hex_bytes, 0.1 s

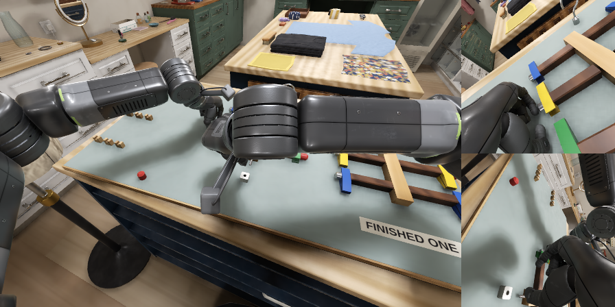R -3 307 288, 28 89 37, -80 0 60, 22, tips 15 21 124, 15 73 125, 6 43 74, -10 40 66, -22 39 59. L -55 374 483, 5 100 -2, -31 0 -95, 7, tips 18 -31 107, 18 -63 107, 7 -44 74, -10 -40 66, -22 -39 59. Base. Camera 390, -2 72 70, 100 2 0

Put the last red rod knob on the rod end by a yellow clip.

8B58D479372B7276D0C3D80080080080080080080080080080080080080080080080280A80A7F67EF7FFED2800800800800800800800800800800800800800800800800800800
